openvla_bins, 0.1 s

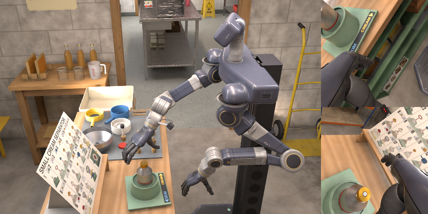R -76 221 1414, 2 87 49, -79 31 -53, 96, tips 15 -36 107, 21 130 107, 4 130 108, -13 130 105, -32 120 89. L 173 382 1443, 25 87 42, 89 -4 -45, 96, tips 15 12 123, 21 -106 124, 4 -106 125, -13 -107 121, -28 -104 102. Base. Camera 1093, -2 -87 -49

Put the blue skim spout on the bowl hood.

127 123 129 128 130 129 255 127 130 130 128 125 130 128 124 130 128 125 130 128 126 130 128 128 128 128 128 128 255 128 128 128 128 128 128 128 128 128 128 128 128 128 128 128 128 128 128
